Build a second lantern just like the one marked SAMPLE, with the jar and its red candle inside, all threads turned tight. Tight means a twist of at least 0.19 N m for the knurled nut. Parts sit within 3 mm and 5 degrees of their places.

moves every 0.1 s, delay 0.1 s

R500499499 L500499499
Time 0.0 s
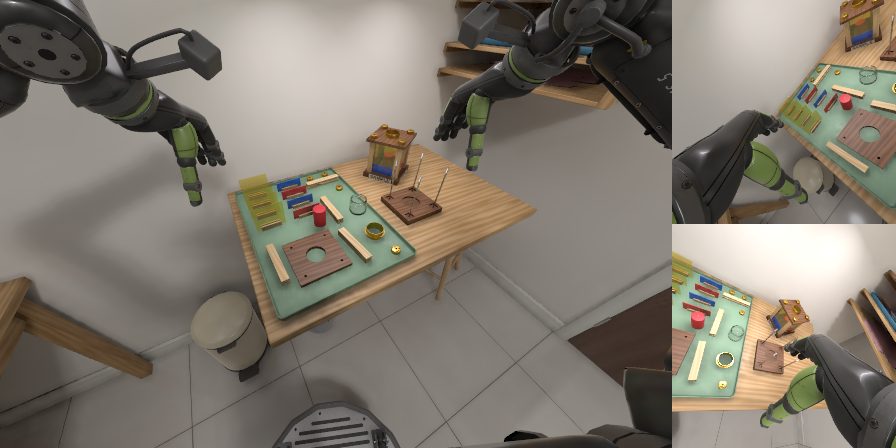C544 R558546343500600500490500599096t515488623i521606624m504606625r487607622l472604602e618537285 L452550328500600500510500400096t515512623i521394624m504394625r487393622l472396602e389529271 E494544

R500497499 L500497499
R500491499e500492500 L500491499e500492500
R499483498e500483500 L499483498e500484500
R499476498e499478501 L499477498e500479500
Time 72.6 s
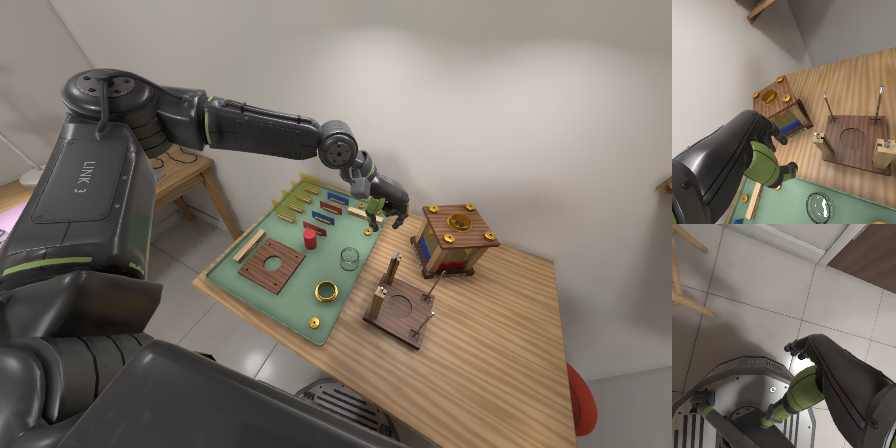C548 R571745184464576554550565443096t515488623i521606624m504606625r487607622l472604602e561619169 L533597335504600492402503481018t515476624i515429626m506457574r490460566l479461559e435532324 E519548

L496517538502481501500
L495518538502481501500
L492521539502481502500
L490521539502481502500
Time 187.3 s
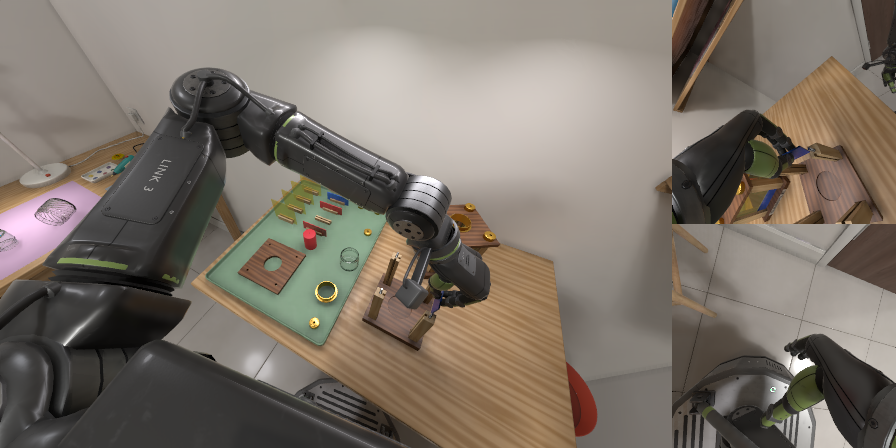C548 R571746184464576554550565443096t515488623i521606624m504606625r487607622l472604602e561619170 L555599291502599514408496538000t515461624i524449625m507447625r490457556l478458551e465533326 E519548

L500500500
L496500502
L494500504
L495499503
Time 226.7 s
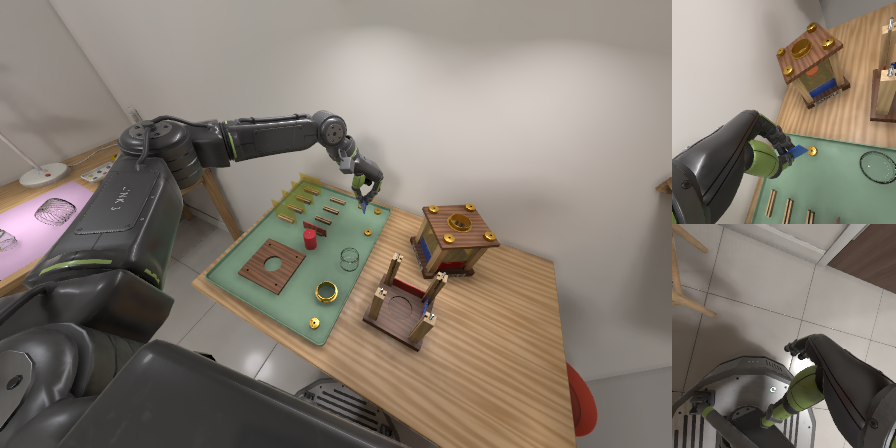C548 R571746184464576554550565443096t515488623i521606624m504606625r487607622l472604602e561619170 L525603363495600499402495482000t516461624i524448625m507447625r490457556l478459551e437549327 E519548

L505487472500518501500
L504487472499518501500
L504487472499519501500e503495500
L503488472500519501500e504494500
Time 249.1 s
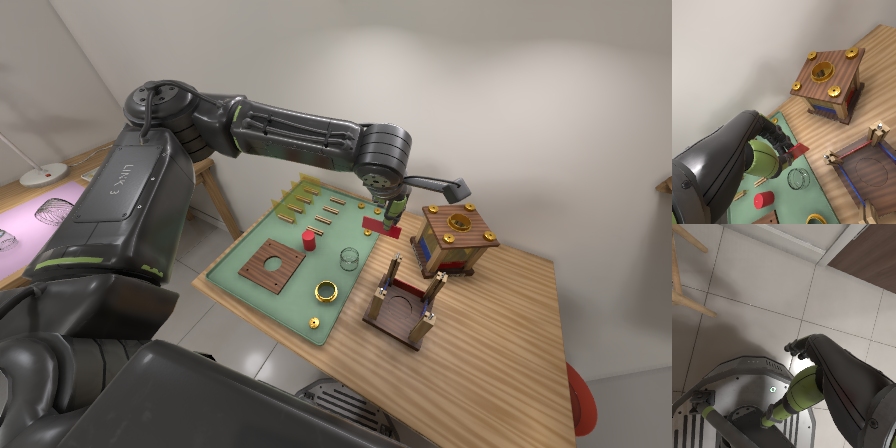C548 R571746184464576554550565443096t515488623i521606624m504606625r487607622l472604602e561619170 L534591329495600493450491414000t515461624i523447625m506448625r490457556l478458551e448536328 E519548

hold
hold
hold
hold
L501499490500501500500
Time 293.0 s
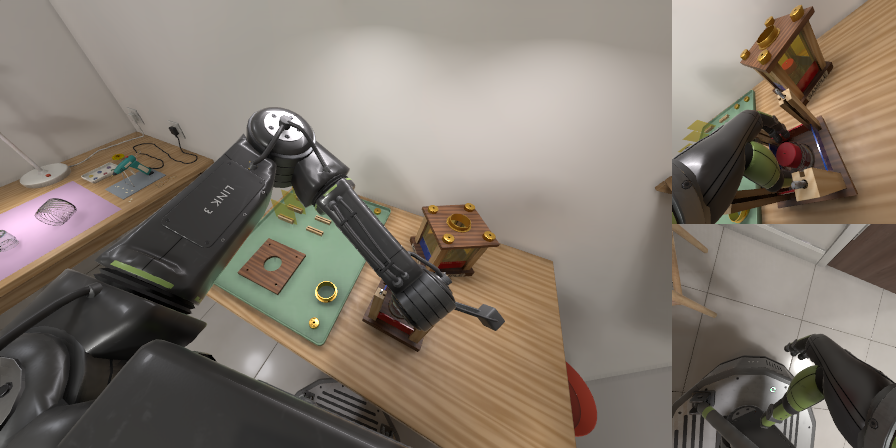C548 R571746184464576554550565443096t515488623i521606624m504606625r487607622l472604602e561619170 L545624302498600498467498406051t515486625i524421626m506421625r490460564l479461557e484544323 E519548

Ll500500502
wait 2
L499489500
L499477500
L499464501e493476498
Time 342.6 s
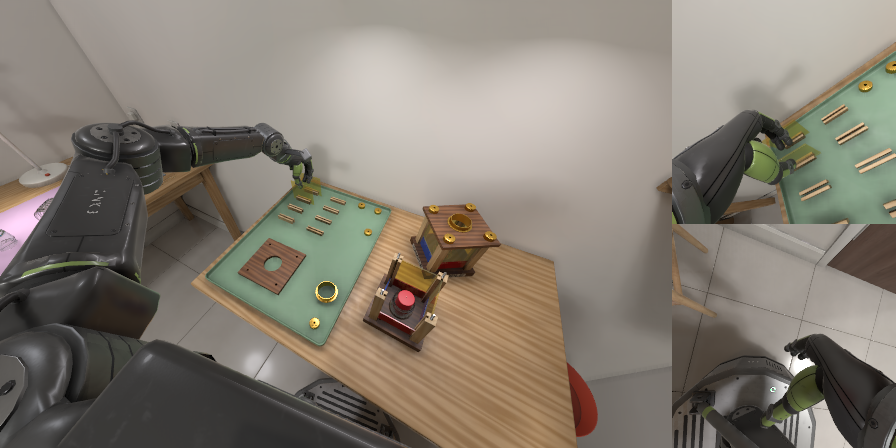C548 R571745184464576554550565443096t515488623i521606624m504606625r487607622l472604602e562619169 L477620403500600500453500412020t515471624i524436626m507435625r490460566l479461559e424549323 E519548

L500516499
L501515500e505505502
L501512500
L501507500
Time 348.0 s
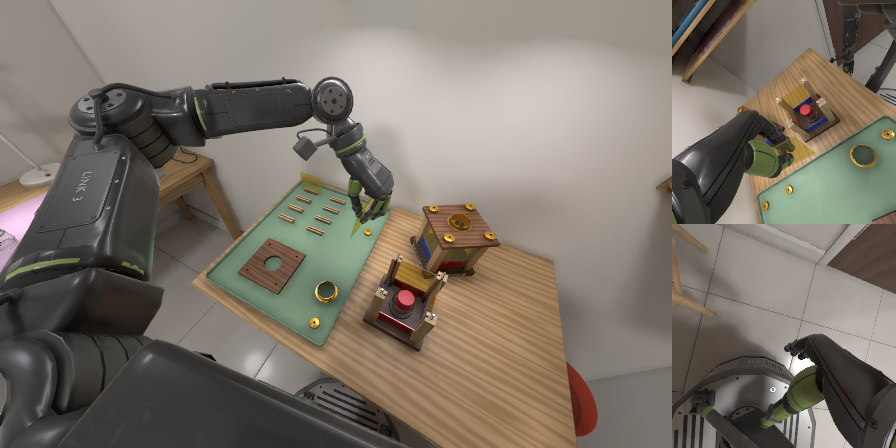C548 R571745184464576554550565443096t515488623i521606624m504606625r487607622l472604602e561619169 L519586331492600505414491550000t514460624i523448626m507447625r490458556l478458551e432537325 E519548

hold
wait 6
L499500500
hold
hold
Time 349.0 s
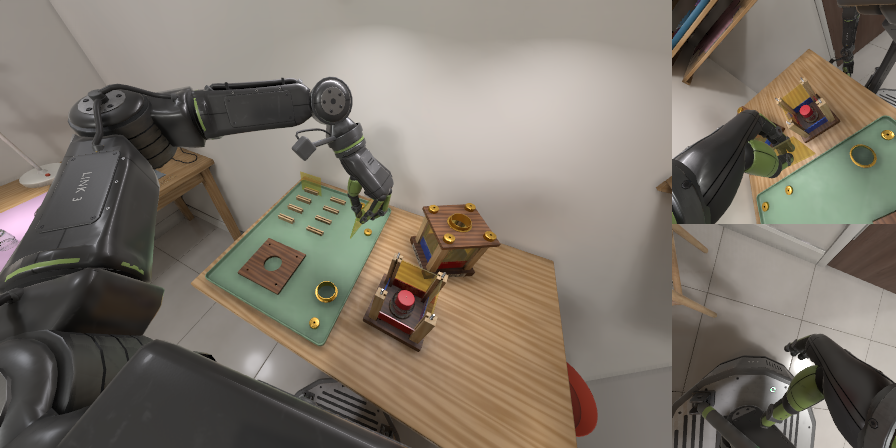C548 R571745184464576554550565443096t515488623i521606624m504606625r487607622l472604602e561619169 L519586331493600504414492550000t514460624i523448626m507447625r490458556l478458551e432538325 E519548

L500499500
L501499499
L505499491
L510499482501499499500
L515499471501498497500
L519499463501497497500e506490500
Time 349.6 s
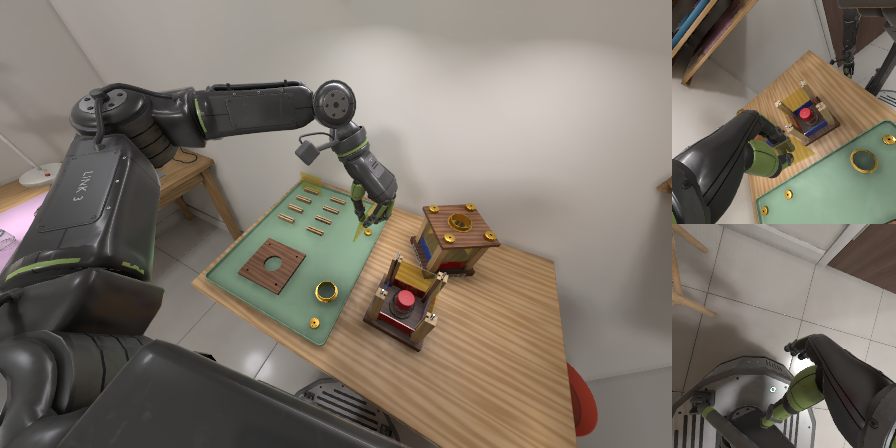C548 R571745184464576554550565443096t515488623i521606624m504606625r487607622l472604602e561619169 L521586327493600505414492550000t514460624i523448626m507447625r490458556l478458551e433537325 E519548

L521499460501497497500e511487500
L521499462501497497500e513487500
L517503468500498497500
L512506477500499497500
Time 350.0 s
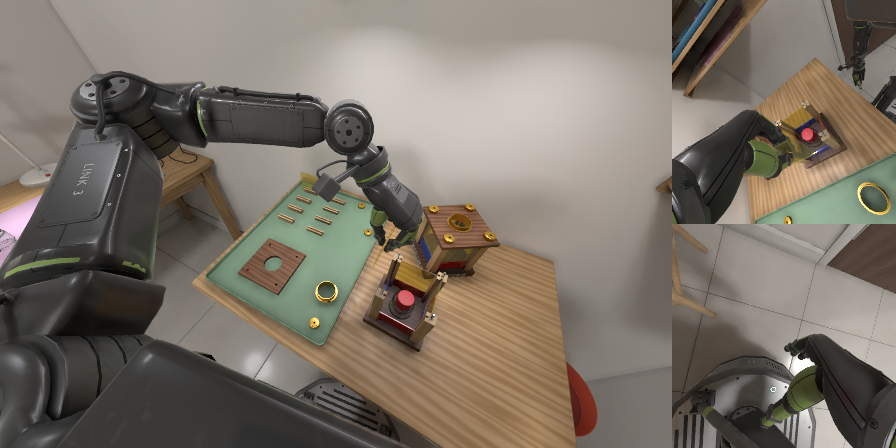C548 R571745184464576554550565443096t515488623i521606624m504606625r487607622l472604602e561619169 L530586310497600506411495546000t514460624i523448626m507447625r490458556l478458551e437533325 E519548

L506511488
L501512497
L499510501
L499507501
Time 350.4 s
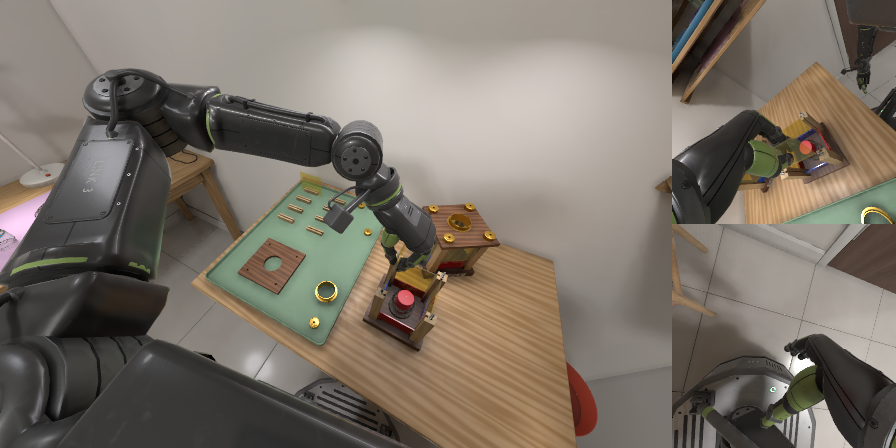C548 R571745184464576554550565443096t515488623i521606624m504606625r487607622l472604602e561619169 L534590304500600506411497545000t514460624i523448626m507447625r490458556l478458551e440533326 E519548

hold
L500501501
hold
hold
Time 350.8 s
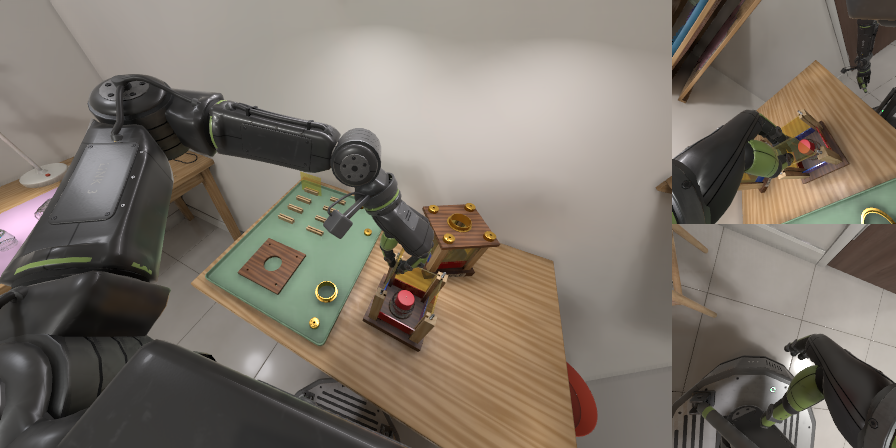C548 R571745184464576554550565443096t515488623i521606624m504606625r487607622l472604602e561619169 L534592304500600506411497545000t514460624i523448626m507447625r490458556l478458551e440534326 E519548

L499499500
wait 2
L500501500
L500503500
L501503499
L502502499
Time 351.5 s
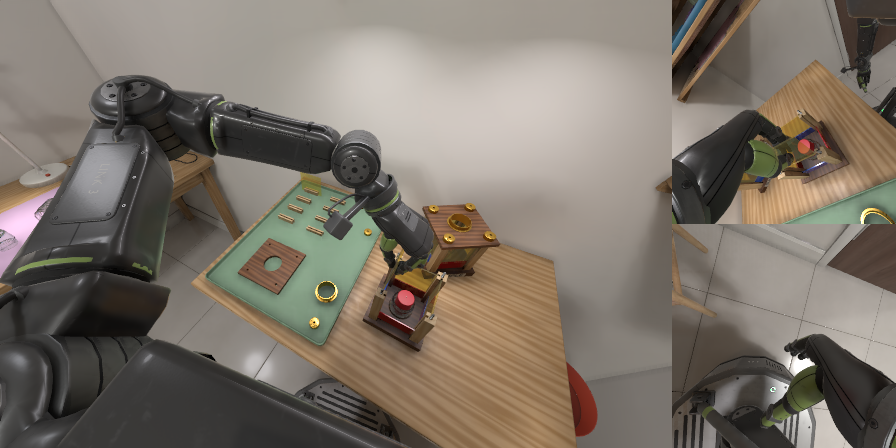C548 R571745184464576554550565443096t515488623i521606624m504606625r487607622l472604602e561619169 L534593304500600506411497545000t514460624i523448626m507447625r490458556l478458551e440534326 E519548

Lt501487495i499507497
L500500500
L497500502
L495500503
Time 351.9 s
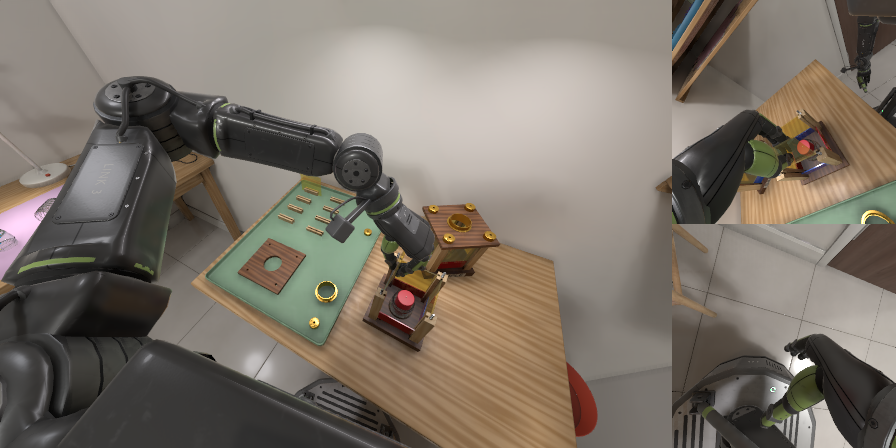C548 R571745184464576554550565443096t515488623i521606624m504606625r487607622l472604602e561619169 L534594304500600506411497545000t514460624i524448626m507447625r490458556l478458551e441535326 E519548

L496500502
hold
L502500499
L505500497
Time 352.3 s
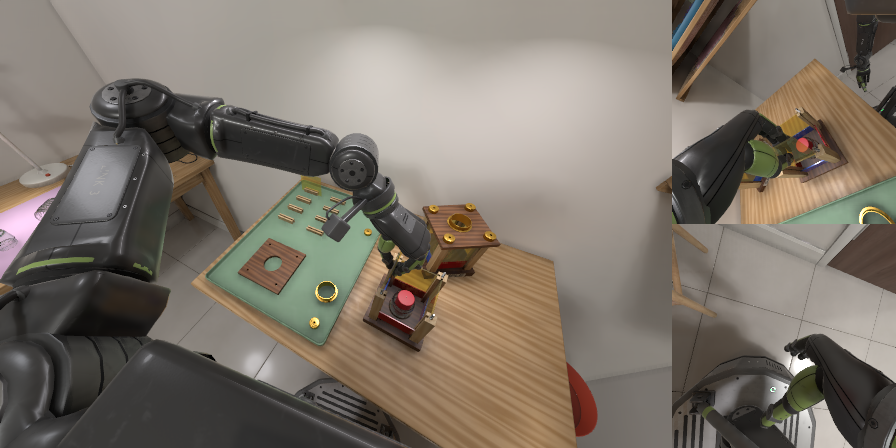C548 R571745184464576554550565443096t515488623i521606624m504606625r487607622l472604602e561619169 L533594305500600506411497545000t514460624i524448625m507446625r490458556l478458551e440535326 E519548

hold
hold
L497499502
L494500504e495496498
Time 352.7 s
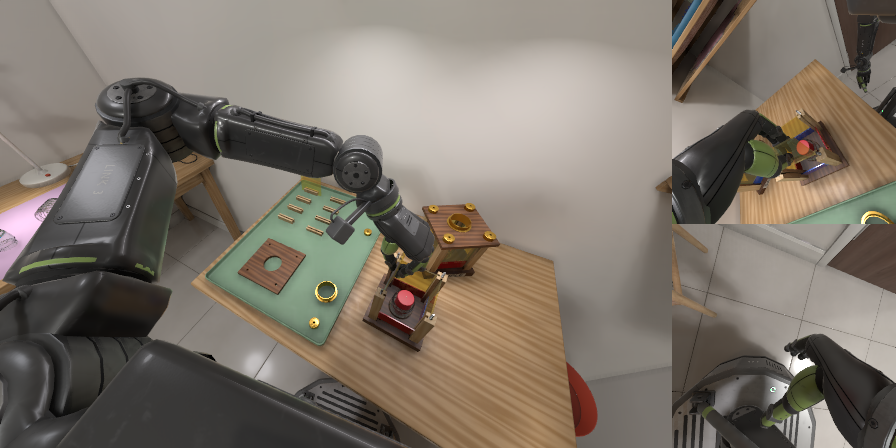C548 R571745184464576554550565443096t515488623i521606624m504606625r487607622l472604602e561619169 L534595304500600506411497545000t514460624i524448625m507446625r490458556l478458551e441535326 E519548

L495500503e495498499
hold
L502500498
L505500497
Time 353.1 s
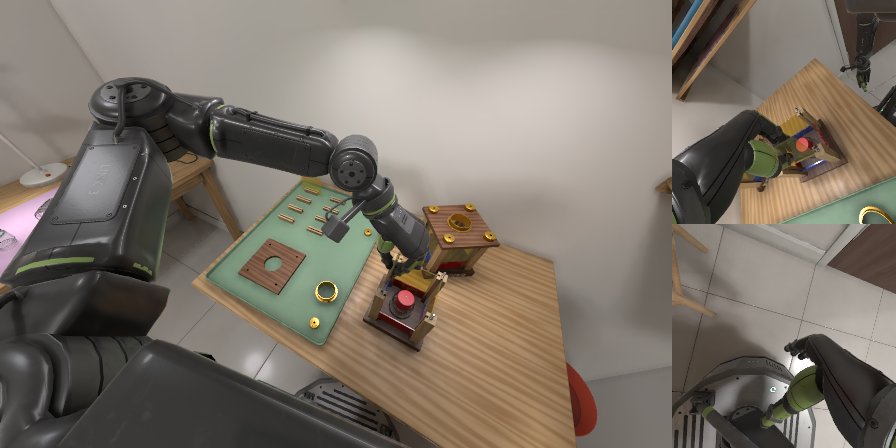C548 R571746184464576554550565443096t515488623i521606624m504606625r487607622l472604602e561619170 L533595305500600506411497545000t514460624i524448625m507446625r490458556l478458551e440535326 E519548

L505500498
L501500500
L496500502
L493500503
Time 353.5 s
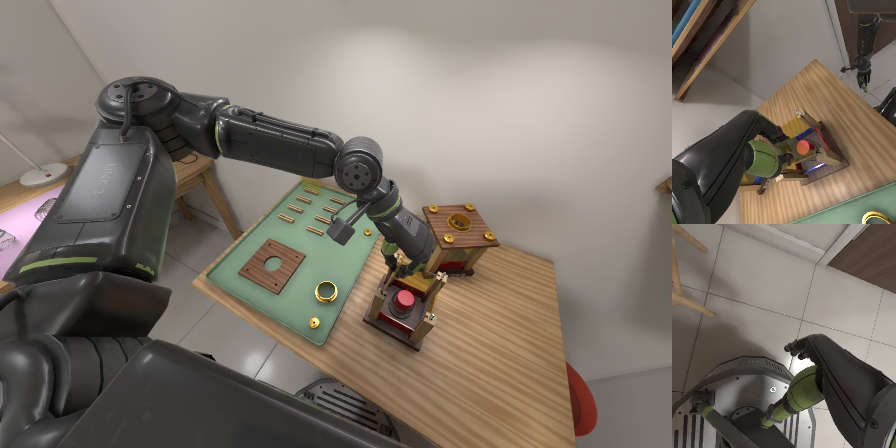C548 R571746184464576554550565443096t515488623i521606624m504606625r487607622l472604602e561619170 L534595304500600506411497545000t514460624i524448625m507446625r490458556l478458551e441535326 E519548

L495500503
L499500501
L503500498
L506500497
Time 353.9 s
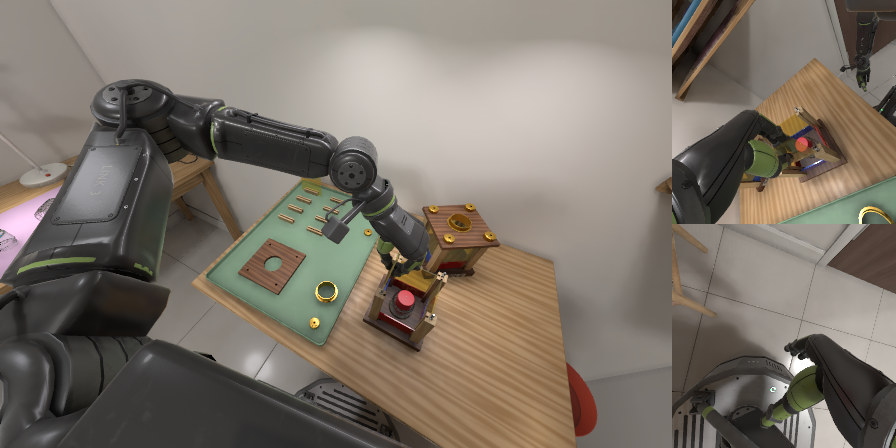C548 R571746184464576554550565443096t515488623i521606624m504606625r487607622l472604602e561619170 L533595305500600506411497545000t514460624i524448625m507446625r490458556l478458551e440535326 E519548

L504500498
hold
L496500502
L493500503
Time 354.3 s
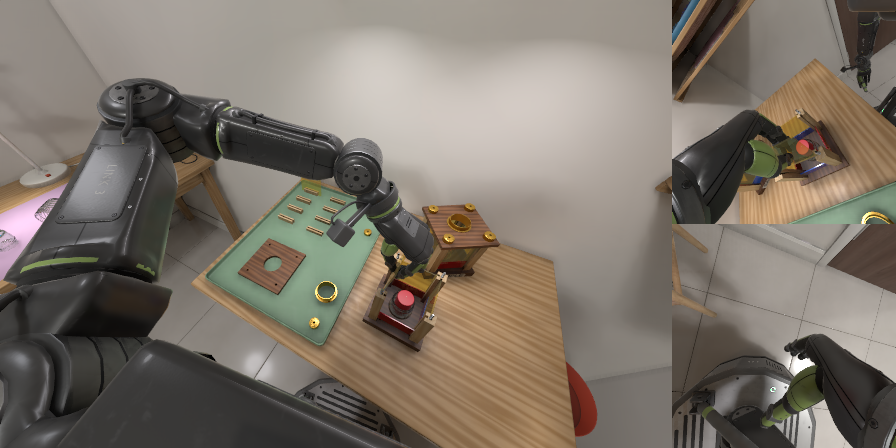C548 R571746184464576554550565443096t515488623i521606624m504606625r487607622l472604602e561619170 L534596304500600506411497545000t514460624i524448625m507446625r490458556l478458551e441535327 E519548

hold
L499500498499499499500
L500500497499498499500
L499500499499496499500
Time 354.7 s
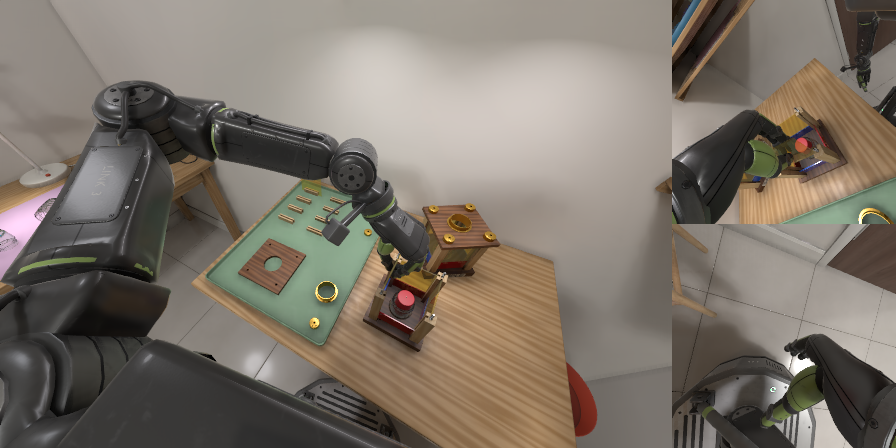C548 R571746184464576554550565443096t515488623i521606624m504606625r487607622l472604602e561619170 L533596304500600505410498544000t514460624i524448625m507446625r490458556l478458551e440536326 E519548

L498499500
hold
L500500499500504501500
L502500499499508501500t503487496m499508497
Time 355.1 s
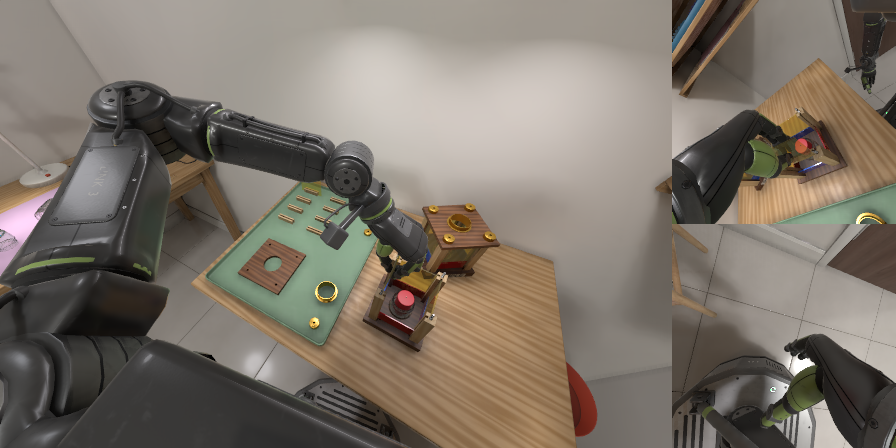C548 R571746184464576554550565443096t515488623i521606624m504606625r487607622l472604602e561619170 L533596304501600505409499541000t514460624i524448625m507446625r490458556l478458551e438536326 E519548

hold
hold
L499499501499496500500e500493498
L498499502499492500500e497491497
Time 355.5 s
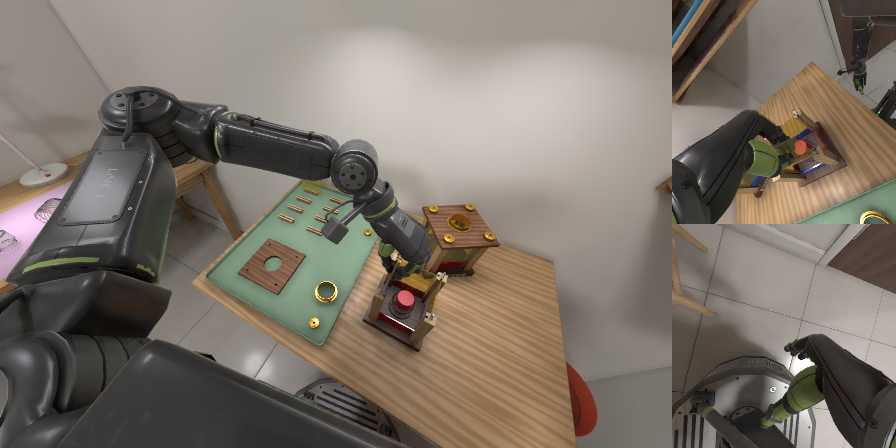C548 R571746184464576554550565443096t515488623i521606624m504606625r487607622l472604602e561619170 L533596303501600504412499547000t515461624i524448625m507447625r490458556l478458551e440538327 E519548

L498500501500493501500
L499500501500498501500
L501500500499505500500
L501500499499509500500
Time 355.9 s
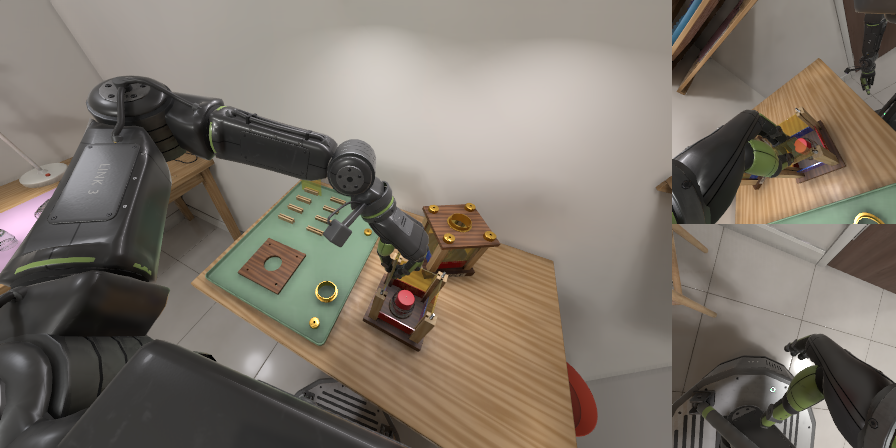C548 R571745184464576554550565443096t515488623i521606624m504606625r487607622l472604602e561619169 L533596304499600503409498540000t515461624i524448625m507447625r490458556l478458551e439535326 E519548

L501500499499507500500
L500500500499502501500
L499499501499495501500
L498499502499490500500
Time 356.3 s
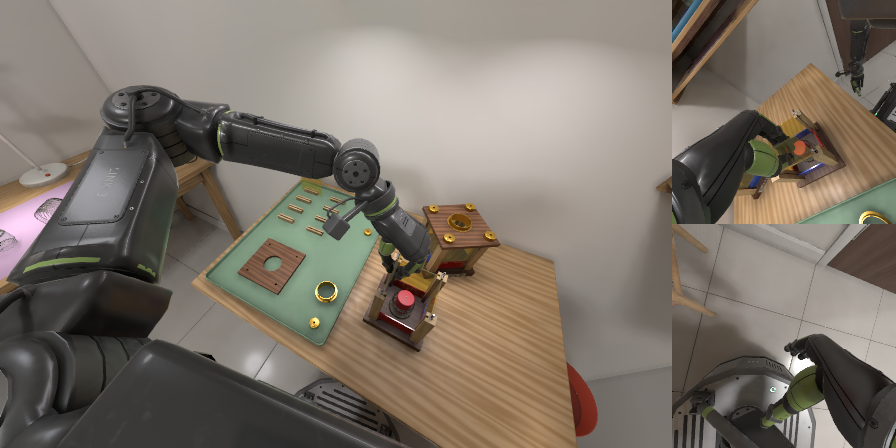C548 R571745184464576554550565443096t515488623i521606624m504606625r487607622l472604602e561619169 L533596304499600502412498548000t515461624i524448625m507447625r490458556l478458551e441537327 E519548

L498499502500493500500
hold
L501500499499505500500
L502500498499510500500
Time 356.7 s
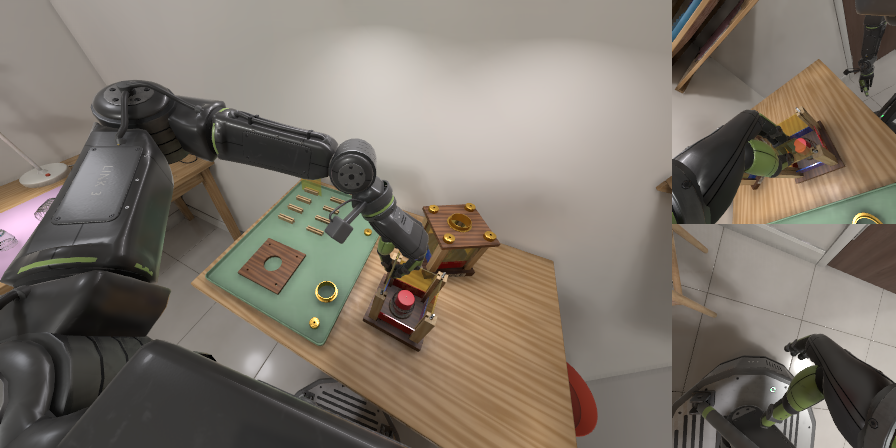C548 R571745184464576554550565443096t515488623i521606624m504606625r487607622l472604602e561619169 L533596304499600501408498540000t515461624i524448625m507447625r490458556l478458551e439536326 E519548

L502500499499508501500
L500499500499502501500
L498499501499494500500
L497500502500489500500
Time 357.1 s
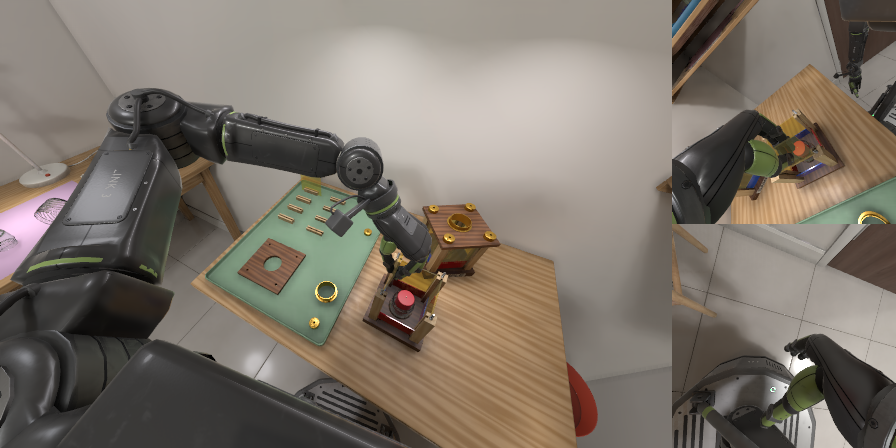C548 R571745184464576554550565443096t515488623i521606624m504606625r487607622l472604602e561619169 L534596304498600500413498549000t515461624i524448626m507448625r490458556l478458551e441538327 E519548

L497500502499492500500e495493498
L499499501
L500500501498503499500
L500500502497506498500
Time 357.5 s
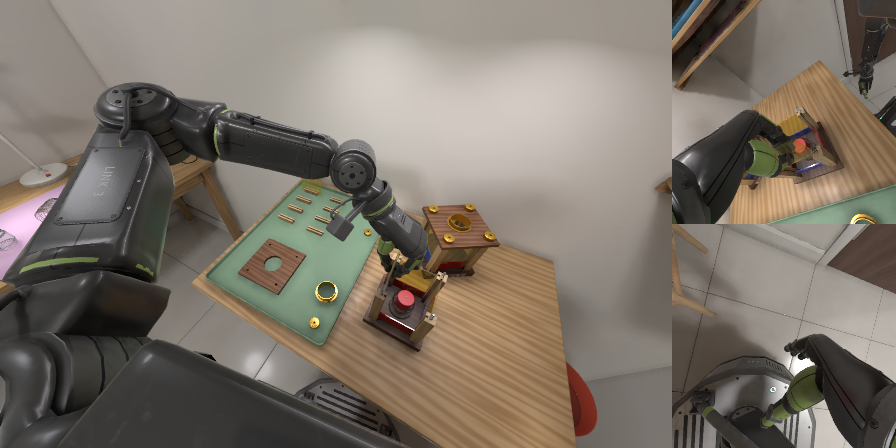C548 R571746184464576554550565443096t515488623i521606624m504606625r487607622l472604602e561619170 L533597305498600499408499539000t515461624i524448625m507447625r490458556l478458551e440536326 E519548

L499500503496505497500
L499500503496502497500
L498500502498500498500
hold
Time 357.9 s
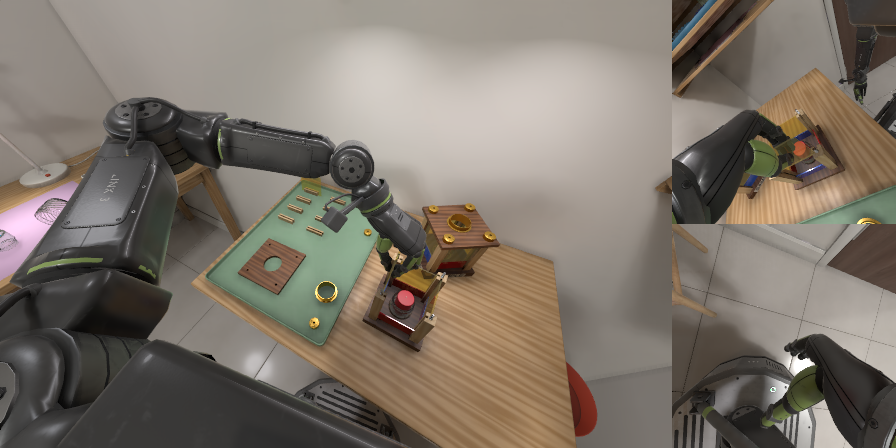C548 R571746184464576554550565443096t515488623i521606624m504606625r487607622l472604602e561619170 L533597305501600494411504545000t515461624i524448625m507447625r490458556l478458551e438542327 E519548

Lt501486495i498506498
hold
L500500500
L500502500
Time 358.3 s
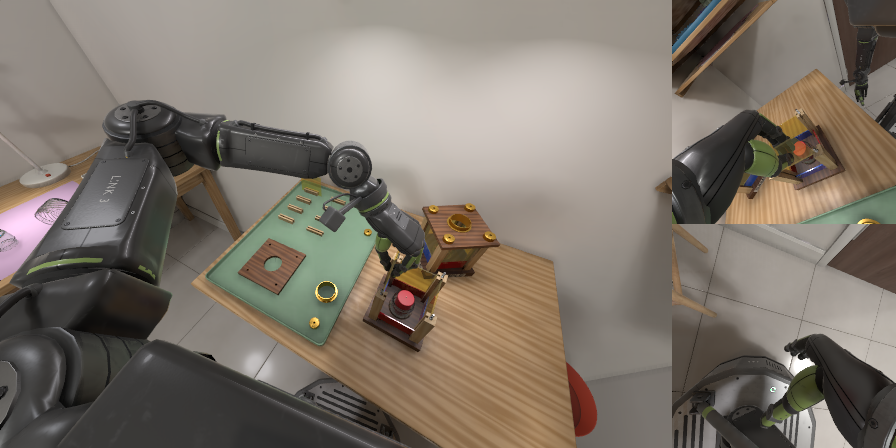C548 R571746184464576554550565443096t515488623i521606624m504606625r487607622l472604602e561619170 L533597305502600493411505545000t515461624i524448626m507447625r490458556l478458551e437542327 E519548

L500506500
L500514500
L500522500
L499527500e503511501
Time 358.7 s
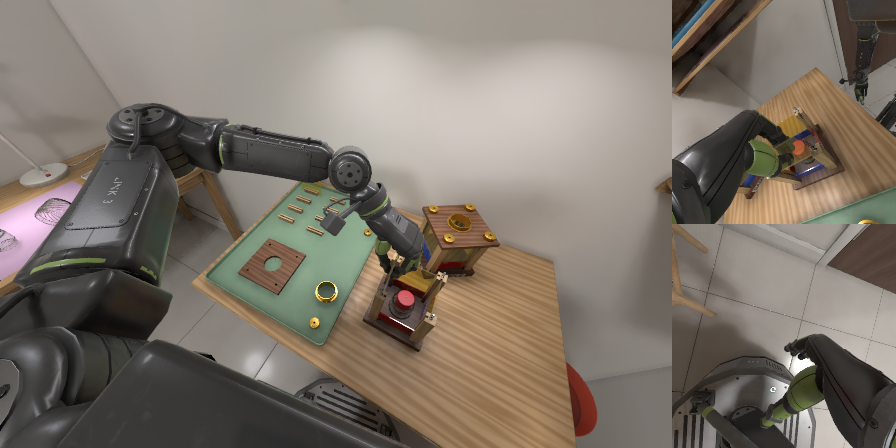C548 R571746184464576554550565443096t515488623i521606624m504606625r487607622l472604602e561619170 L533601305502600493411505545000t515461624i524448626m507447625r490458556l478458551e438544327 E519548

L499528500e503511502
L500524500e503512501
L500519500e502510501
L499514500e501507501
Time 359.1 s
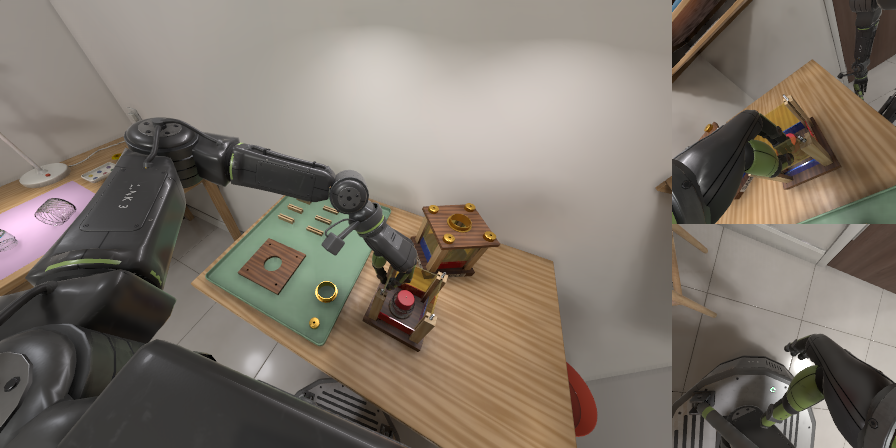C548 R571745184464576554550565443096t515488623i521606624m504606625r487607622l472604602e561619169 L533612305502600493411505545000t514461624i524448626m507447625r490458556l478458551e439549328 E519548

L499508500
hold
hold
hold
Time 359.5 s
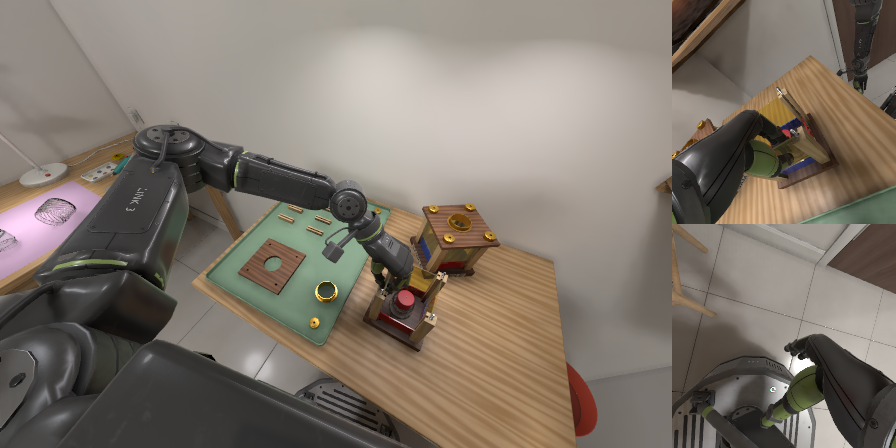C548 R571745184464576554550565443096t515488623i521606624m504606625r487607622l472604602e561619169 L533617305502600493411505545000t514461624i524448626m507447625r490458556l478458551e440551328 E519548

Lt501493498i499503499m499503498
Lt501500500i500500501m500501500
Lt500502500i500498500m500498500
L500500500t500504500i500496500m500496500
Lt500507500i501487501m500492500r500501502l500501501
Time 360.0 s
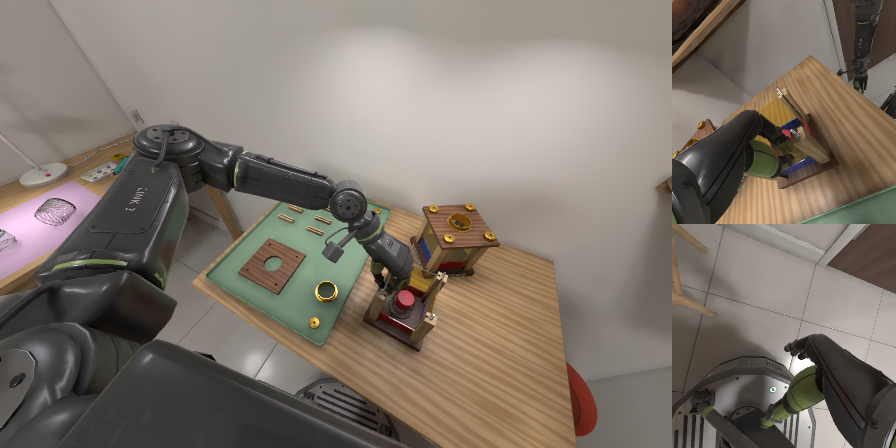C548 R571745184464576554550565443096t515488623i521606624m504606625r487607622l472604602e561619169 L533616305502600493411505545002t515463625i524446626m507446626r490458556l478458551e440551328 E519548

Li500492500m500493500r500502506l501503503
Lt500503500i500496499m500496500r500501505l500501504
Lr500501503l500501503
Lr500500502l500501506
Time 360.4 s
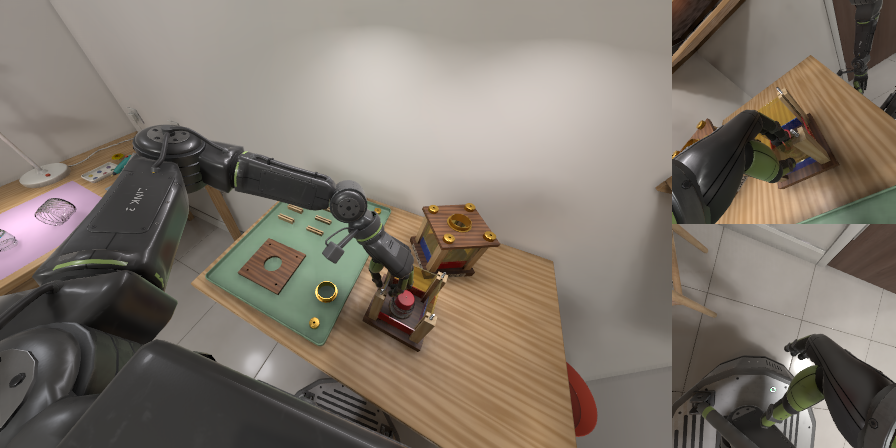C548 R571745184464576554550565443096t515488623i521606624m504606625r487607622l472604602e561619169 L533617305502600493411505545015t515469625i524438626m506439625r490459561l478460554e440551328 E519548

Lr500500502
Lr500500503
Lr500500504
Lr500500504
L499494500r500500505
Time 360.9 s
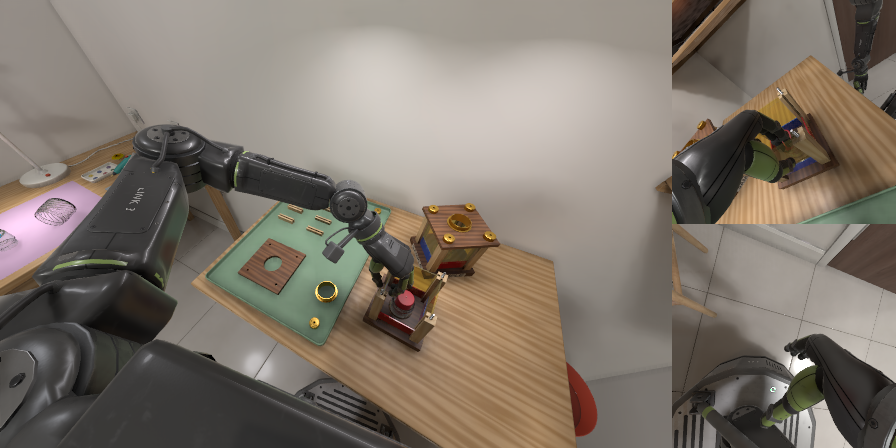C548 R571745184464576554550565443096t515488623i521606624m504606625r487607622l472604602e561619170 L533616305502600494411505545015t515468624i524438625m506439625r490460563l478461559e440551328 E519548

L499484500r499500505
L500472503500499500500t500502500i500497500m500497500r500500501
L500460507500498500500r500500499e496479497
L500459517500493500500r500500498
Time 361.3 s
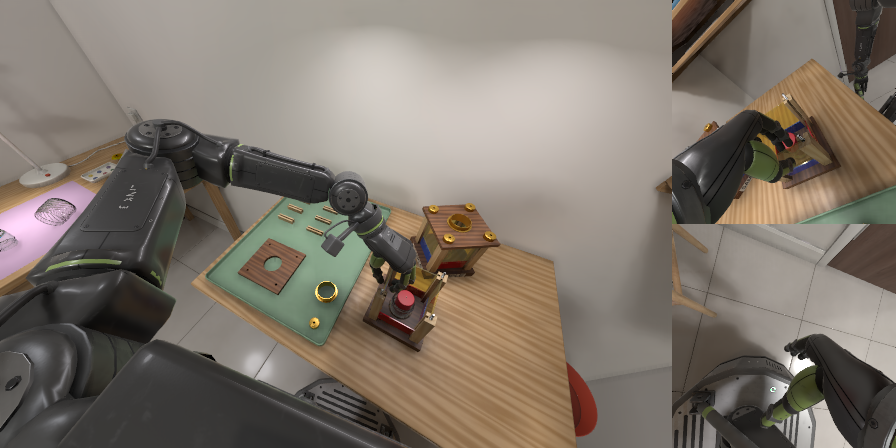C548 R571745184464576554550565443096t515488623i521606624m504606625r487607622l472604602e561619169 L533610306502600494410505544016t515469624i524438625m506438625r490460568l478461559e438548328 E519548

L501468532500487501500
L500478543500483501500
L499485547501481500500e493487496
L497493546501481500500
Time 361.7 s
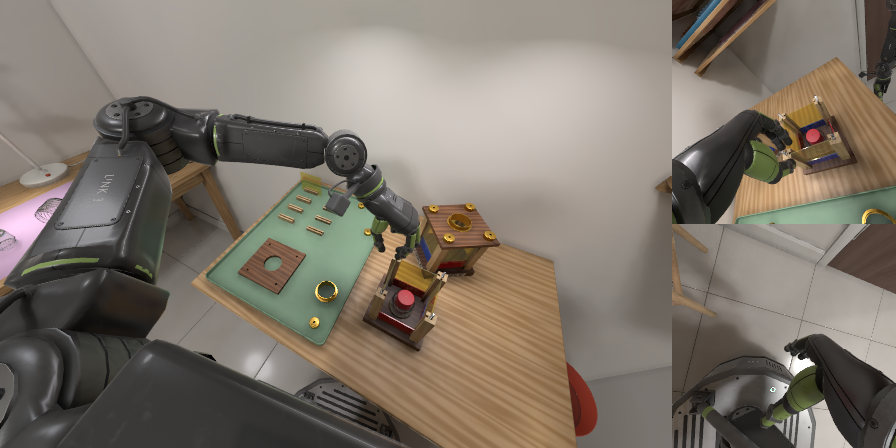C548 R571745184464576554550565443096t515488623i521606624m504606625r487607622l472604602e561619169 L533595318503600494404504528020t514470624i524436625m506436625r490460567l478461559e435540326 E519548

L494498547501481501500
L491503547501481501500
L489504548501481501500
L487506549501481501500e497498499
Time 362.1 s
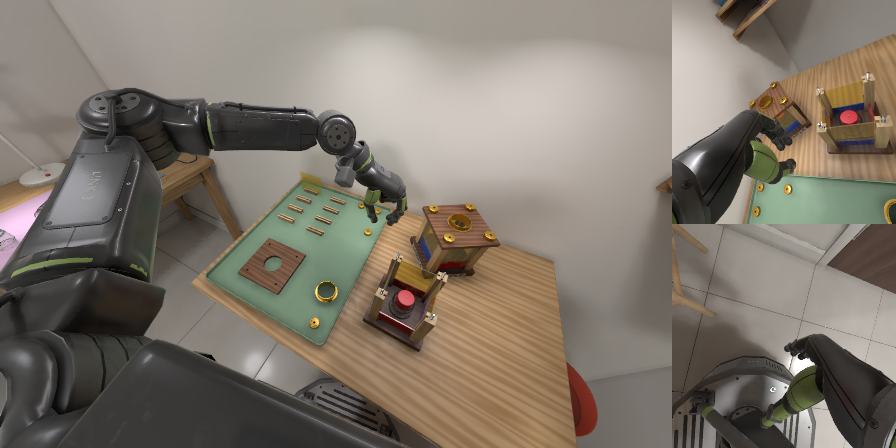C548 R571745184464576554550565443096t515488623i521606624m504606625r487607622l472604602e561619169 L531594339503600496400503500020t514470624i524436625m506436625r490460567l478461559e433538325 E519548

L485507548501481501500e498498499
L481508548501481501500e497500499
L478509547501481501500e498502500
L476509547501481501500e498503500
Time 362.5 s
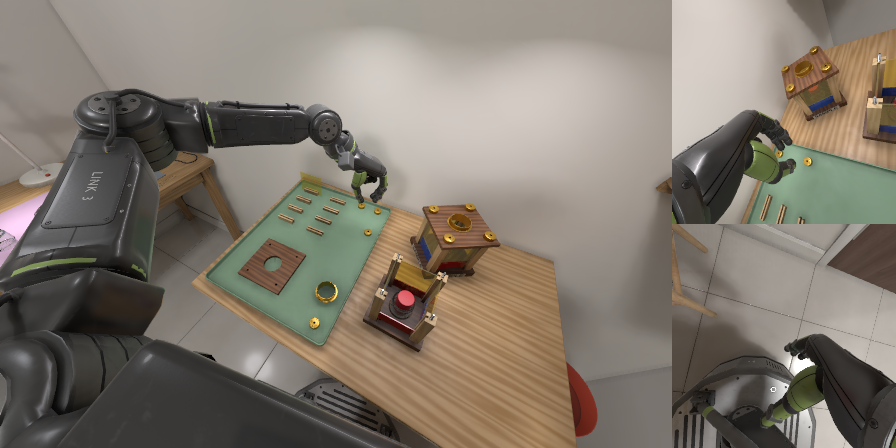C548 R571745184464576554550565443096t515488623i521606624m504606625r487607622l472604602e561619169 L524597360503600497404502471020t514470624i524436625m506436625r490460567l478461559e432538325 E519548

L474510547501481501500e500504501
L473511545501482501500e501505501
L471511543501483501500e501505501
L469512541501483501500e502505501
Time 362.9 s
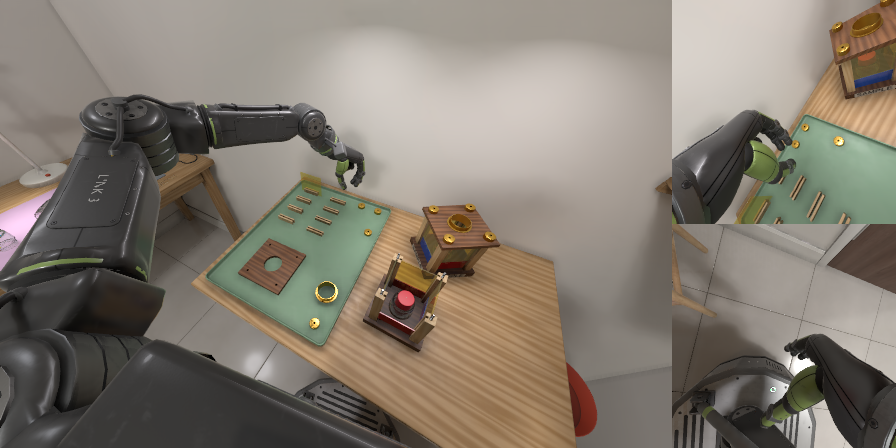C548 R571746184464576554550565443096t515488623i521606624m504606625r487607622l472604602e561619170 L513602381502600499416501445020t514470624i524436625m506436625r490460567l478461559e432541325 E519548

L467512540501483501500
L468513537501484501500
L469514533501485501500
L470514530501486501500
